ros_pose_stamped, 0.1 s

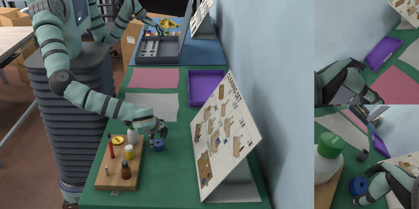R 433 -415 38, 0 0 -100, 50 87 0, 63, tips 13 1 104, 20 77 106, 5 77 105. L 373 156 255, 0 0 -100, -100 0 0, 81, tips 13 10 103, 18 -89 104, 3 -90 105. Base. Camera 522 -1268 763, -8 84 -54, 100 7 -4
right_pose: {position: {x: 0.4332, y: -0.4153, z: 0.0382}, orientation: {x: -0.259, y: -0.966, z: 0.000, w: 0.001}}
right_gripper: {position: 0.0630}
right_thumb: {thumb_x: 0.0125, thumb_y: 0.0012, thumb_z: 0.1044}
right_index: {index_x: 0.0202, index_y: 0.0767, index_z: 0.1055}
right_middle: {middle_x: 0.0052, middle_y: 0.0769, middle_z: 0.1052}
left_pose: {position: {x: 0.3734, y: 0.1563, z: 0.2548}, orientation: {x: 0.707, y: -0.707, z: -0.001, w: 0.000}}
left_gripper: {position: 0.0806}
left_thumb: {thumb_x: 0.0127, thumb_y: 0.0103, thumb_z: 0.1033}
left_index: {index_x: 0.0178, index_y: -0.0890, index_z: 0.1043}
left_middle: {middle_x: 0.0034, middle_y: -0.0895, middle_z: 0.1053}
base: {forward: 0.0000, left: 0.0000, turn_left: 0.000}

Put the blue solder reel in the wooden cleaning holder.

right_pose: {position: {x: 0.4334, y: -0.4153, z: 0.0226}, orientation: {x: -0.259, y: -0.966, z: 0.001, w: 0.000}}
right_gripper: {position: 0.0631}
right_thumb: {thumb_x: 0.0126, thumb_y: 0.0013, thumb_z: 0.1044}
right_index: {index_x: 0.0202, index_y: 0.0769, index_z: 0.1055}
right_middle: {middle_x: 0.0049, middle_y: 0.0768, middle_z: 0.1052}
left_pose: {position: {x: 0.3732, y: 0.1563, z: 0.2549}, orientation: {x: 0.707, y: -0.707, z: -0.001, w: 0.001}}
